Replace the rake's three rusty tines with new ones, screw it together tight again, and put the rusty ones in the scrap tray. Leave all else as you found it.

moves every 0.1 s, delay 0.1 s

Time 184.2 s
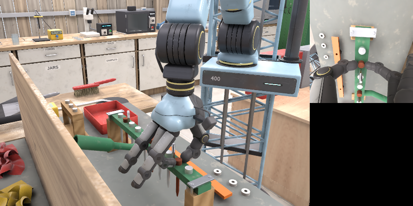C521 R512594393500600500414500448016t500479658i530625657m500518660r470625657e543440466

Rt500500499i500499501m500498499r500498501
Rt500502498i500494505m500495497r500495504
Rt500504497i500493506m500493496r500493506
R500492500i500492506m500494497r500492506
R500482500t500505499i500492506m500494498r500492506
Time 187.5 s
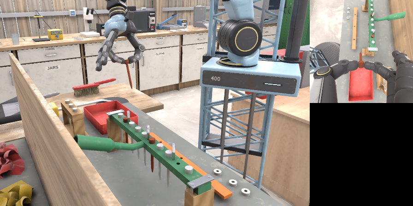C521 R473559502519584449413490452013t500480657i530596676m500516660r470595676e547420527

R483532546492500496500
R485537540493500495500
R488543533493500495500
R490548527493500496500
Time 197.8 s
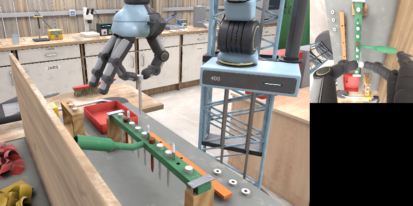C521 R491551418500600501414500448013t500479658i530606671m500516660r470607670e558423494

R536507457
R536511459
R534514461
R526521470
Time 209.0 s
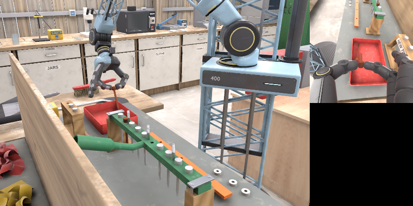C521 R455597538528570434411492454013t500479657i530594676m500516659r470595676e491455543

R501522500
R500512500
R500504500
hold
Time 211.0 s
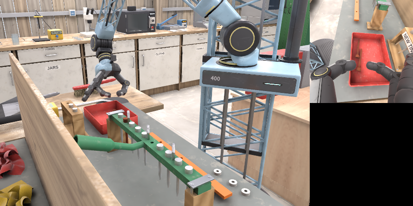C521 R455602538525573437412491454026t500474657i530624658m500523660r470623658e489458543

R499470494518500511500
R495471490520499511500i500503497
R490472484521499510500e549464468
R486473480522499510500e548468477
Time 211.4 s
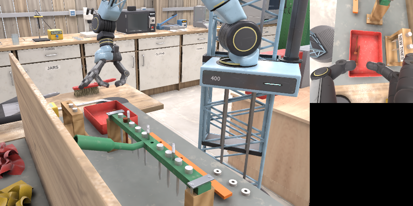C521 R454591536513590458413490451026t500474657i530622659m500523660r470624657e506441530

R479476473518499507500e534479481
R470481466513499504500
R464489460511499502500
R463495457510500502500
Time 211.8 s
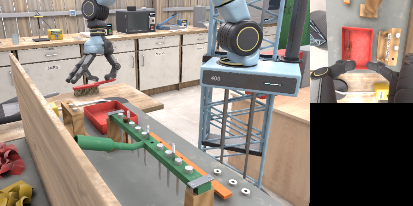C521 R443582524505598480414494449026t500474657i530622659m500523660r470625657e520432521

R464499457510500502500
R464503458509500502500
R466508460508500502500
R470512464507500504500
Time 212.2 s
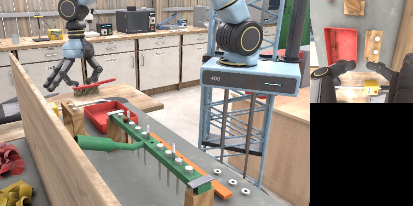C521 R428582507503600494414500448026t500474657i530622659m500523660r470625657e515437506

R479516475505500503500
R489516487502500502500
R496511497
R499504500
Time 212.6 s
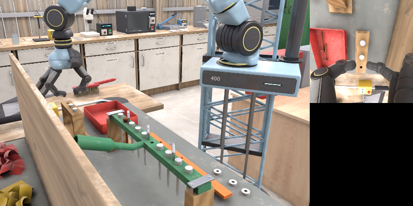C521 R420588498501600500414501448026t500474657i530622659m500523660r470625657e510445495

hold
hold
R500508500
R500516500
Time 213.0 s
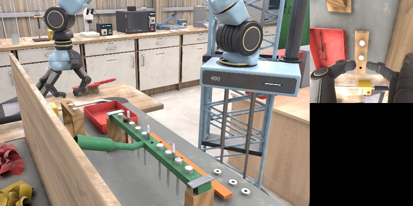C521 R420589498500600500414500448026t500474657i530622659m500523660r470625657e509445495

R500520500
R500519500
R500517500
R500514500
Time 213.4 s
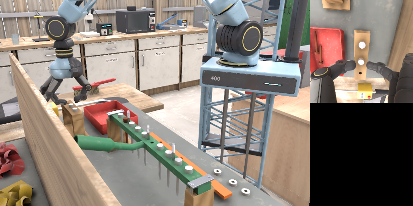C521 R420597498500600500414500448026t500474657i530622659m500523660r470625657e505448494

R500508500
hold
hold
Rt500503501i500503497m500497501
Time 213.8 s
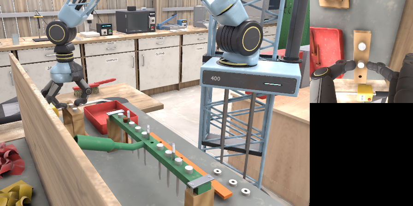C521 R420600498500600500414500448025t500474657i530622659m500523659r470625657e504450494

Rt500505501m500496501
Rm500496500
Rt500504500i500503497m500495500
R500501500t500504500m500495500
Rm500495500
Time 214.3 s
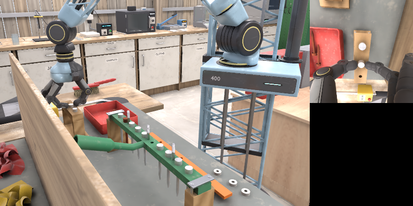C521 R420600498500600500414500448017t500478658i530621660m500519660r470625657e504450494

Rt500500499m500499499
Rt500501498i500501499m500496497r500496504
Rt500503498i500497503m500493496r500493506
Rt500503498i500493505r500493506
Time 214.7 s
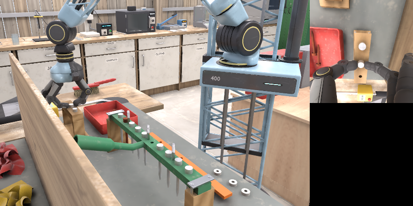C521 R420600498500600500414500448015t500479657i530620661m500517659r470623658e504450494

R500495500t500504498i500492506m500493497r500492506
R500484500t500505498i500492506r500492506
R500470500i500492505r500492506
R500459500r500492505
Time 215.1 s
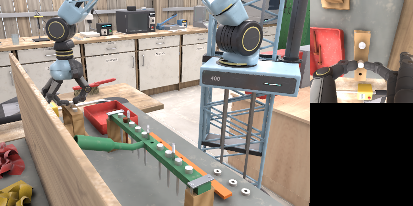C521 R420596498500600500414500448013t500479657i530611668m500516659r470613666e505449494

R500454500m500493497r500492505
R501452500i500494503r500493504
R501452500i500493504r500493504
R501451499
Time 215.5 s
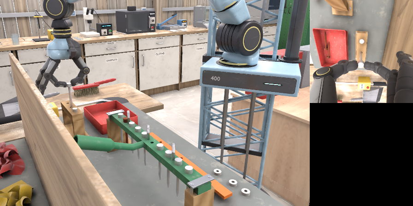C521 R420576498499600500414499448013t500479657i530603672m500516659r470604672e514441497

R508453492500499500500i500495502r500495502e526484502
R519456480500496500500
R530464470501494499500i500497501r500497501
R535474464501494499500i500497501r500496501
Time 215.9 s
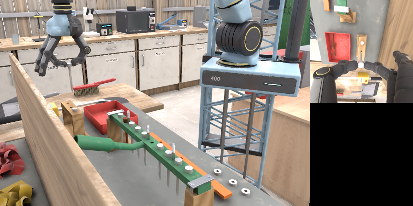C521 R425557493499600499416499445013t500479657i530597675m500516660r470598675e526433499

R538484460500494499500
R540489458500494500500
R541492459500494500500
R541495459500494499500
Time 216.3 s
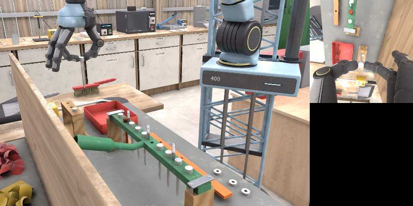C521 R441551476499600500421499438013t500479657i530594676m500516660r470594676e540427500

R541497458500494499500
R541498457500494499500
R541499458500494499500
R541500458499493499500
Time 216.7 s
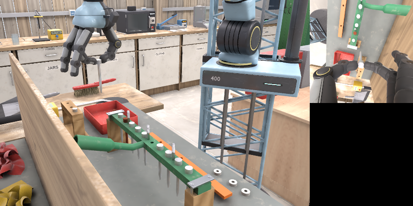C521 R459549458499600500427500431013t500479657i530594676m500516660r470594676e550423500

R541501458499493499500
R541502458500494500500
R540504458500494500500
R541506458500494499500
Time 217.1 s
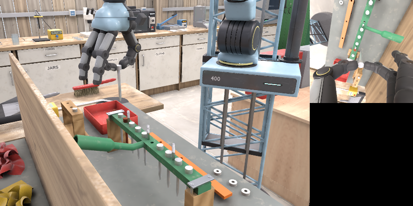C521 R476550441499600500434500425013t500479657i530594676m500516660r470594676e557422499

R540509459500494499500
R540513459499494500500
R533519466499495500500
R523526477499496499500
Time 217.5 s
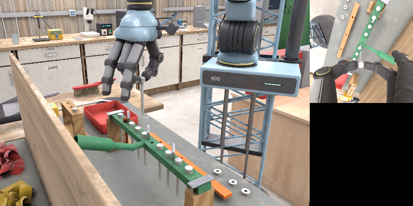C521 R492555423499600500441500419013t500479657i530594676m500516660r470594676e560422495

R511530488
R504527495
R501518499
hold
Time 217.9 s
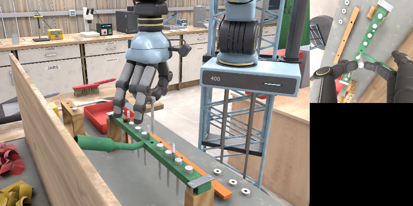C521 R497566419500600500443500418013t500479657i530594676m500516660r470594676e559425487

R500501501
hold
hold
R498505500
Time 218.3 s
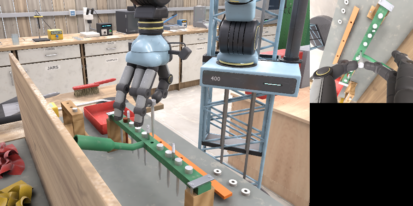C521 R497567419500600499443500418013t500479657i530594676m500516660r470594676e558426487

R497511500
R498514499
R499512499
R500512501
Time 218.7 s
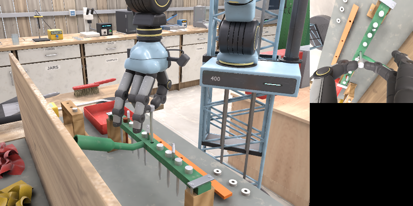C521 R496571418500600500443500418013t500479657i530594676m500516660r470594676e557427484

R500514501
R500520500
R501527500500500501500
R501534500
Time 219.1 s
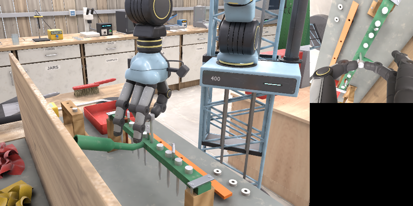C521 R496579419500600500443500418013t500479657i530594676m500516660r470594676e554429481

R501536500
R501532501
R500524501
R500512500
